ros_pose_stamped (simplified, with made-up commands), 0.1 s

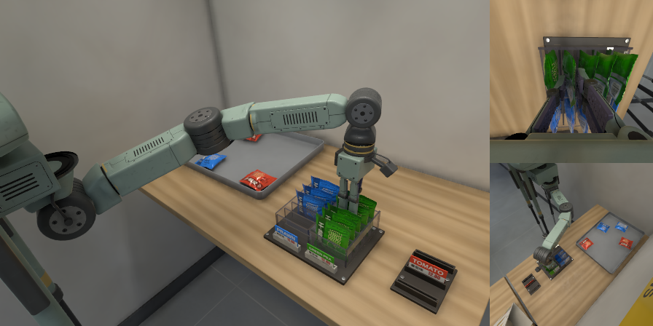R 718 -422 919, -8 1 -100, -100 -1 8, 17. Base. Camera 157 -702 1438, 56 64 -53, 70 -71 -12
pose: {position: {x: 0.7176, y: -0.4222, z: 0.9187}, orientation: {x: 0.709, y: -0.704, z: -0.033, w: 0.025}}
gripper: {position: 0.0173}
base: {forward: 0.0000, left: 0.0000, turn_left: 0.000}

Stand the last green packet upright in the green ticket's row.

pose: {position: {x: 0.7177, y: -0.4224, z: 0.9189}, orientation: {x: 0.709, y: -0.704, z: -0.033, w: 0.025}}
gripper: {position: 0.0202}
